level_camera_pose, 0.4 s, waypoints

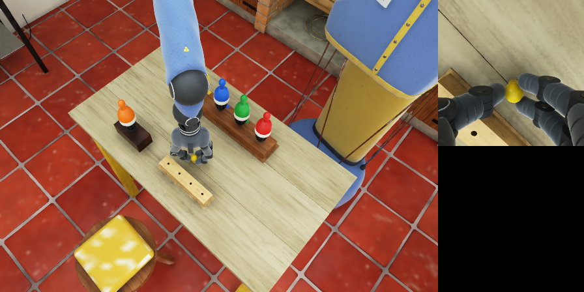R -63 951 467, 0 100 0, 100 0 5, 12, tips 0 -18 176, 15 17 178, -15 17 178. Base. Camera 992, 2 88 47, 100 -2 0
R484738367500600500600500505012t500500500i500500500m500500500 B500500500

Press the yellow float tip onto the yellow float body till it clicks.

R485721374500600500600500505000t500505498i500495499m500494498
